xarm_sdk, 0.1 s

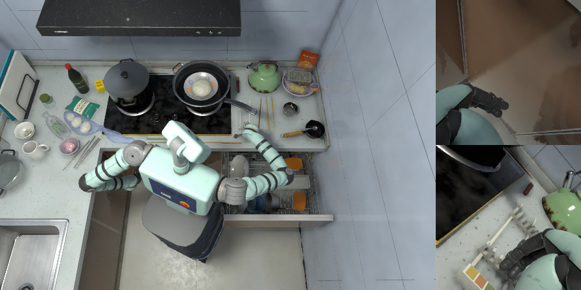R 506 -126 852, -3 -1 -100, 92 39 -3, 30, tips 13 18 104, 18 61 105, 3 61 105. L 96 347 637, 71 -46 -54, -2 -77 63, 81, tips 13 10 103, 18 -89 104, 3 -89 105. Base. Camera -290 -319 2390, 38 18 -91, 43 -90 0
right.set_servo_cartesian([505.7, -126.2, 852.2, -178.1, -0.2, 112.9])
right.set_gripper_position(316)
right.move_thumb(13.0, 18.3, 104.3)
right.move_index(17.7, 60.7, 105.2)
right.move_middle(3.4, 61.0, 105.5)
left.set_servo_cartesian([96.4, 347.0, 637.5, 130.2, -33.9, 31.8])
left.set_gripper_position(850)
left.move_thumb(12.7, 10.3, 103.3)
left.move_index(17.8, -89.0, 104.3)
left.move_middle(3.4, -89.5, 105.3)
base.move(0.0, 0.0, 0.0)

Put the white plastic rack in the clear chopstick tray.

right.set_servo_cartesian([506.6, -125.9, 837.6, -178.3, -0.2, 112.9])
right.set_gripper_position(315)
right.move_thumb(12.9, 18.4, 104.3)
right.move_index(17.7, 61.3, 105.4)
left.set_servo_cartesian([96.5, 347.1, 637.5, 130.2, -34.0, 31.8])
base.move(0.2, 0.0, 0.0)
